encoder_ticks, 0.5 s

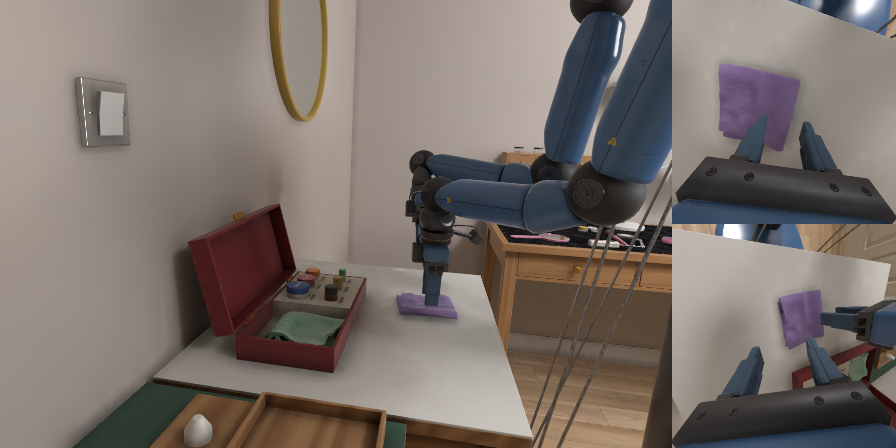R joints 24 2 95 26 -111 -26, 397 -259 119, -7 48 -88, -13 87 48, 60. L joints -44 9 79 3 -84 51, 374 -89 53, 1 -9 -100, -12 99 -9, 46. Torso joints 794. Base. Camera 388 845 404, 21 -96 -21, -98 -22 3
2324,2066,3125,2341,785,1748,60,1543,2148,2945,2082,1095,2633,46,794,0,0,2048

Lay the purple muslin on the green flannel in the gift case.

2324,2066,3125,2341,785,1748,60,1544,2172,2834,2084,1182,2615,46,794,0,0,2048
